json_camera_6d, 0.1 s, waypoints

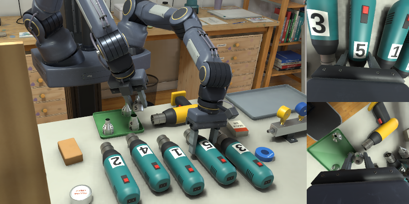R -50 7 987, 27 72 64, 95 -11 -29, 35. L 141 135 903, -12 94 32, -90 4 -44, 55. Camera 574, 4 -88 -48
{"right": {"position": [-0.050, 0.007, 0.987], "rotation": [0.138, -0.683, 0.718, 0.952, -0.108, -0.286], "gripper": 0.035}, "left": {"position": [0.141, 0.135, 0.903], "rotation": [0.423, 0.341, -0.839, -0.899, 0.039, -0.437], "gripper": 0.055}}

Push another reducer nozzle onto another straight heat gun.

{"right": {"position": [-0.010, 0.022, 0.983], "rotation": [-0.023, -0.441, 0.897, 0.961, -0.257, -0.102], "gripper": 0.020}, "left": {"position": [0.141, 0.137, 0.904], "rotation": [0.418, 0.328, -0.847, -0.902, 0.036, -0.431], "gripper": 0.040}}
